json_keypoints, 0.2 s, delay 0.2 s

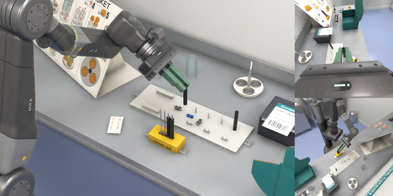R 412 -394 195, -31 -77 -56, -92 38 -1, 10. Camera -609 -530 1062, 73 17 -66, 20 -98 -3
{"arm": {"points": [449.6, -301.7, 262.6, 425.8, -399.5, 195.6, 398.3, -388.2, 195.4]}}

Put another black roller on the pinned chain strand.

{"arm": {"points": [420.0, -251.4, 270.7, 389.3, -346.2, 203.1, 371.0, -338.2, 203.2]}}
